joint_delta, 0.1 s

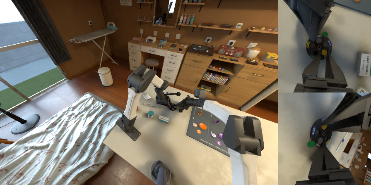R joints 36 53 67 22 60 53, 462 132 15, 15 71 -68, 6 68 73, 0. L joints 4 19 117 35 63 110, 416 160 19, 11 -47 -88, -97 -24 1, 17. Camera -99 53 647, 53 46 -71, 66 -75 0

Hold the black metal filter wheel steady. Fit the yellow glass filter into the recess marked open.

L498500500501500500499
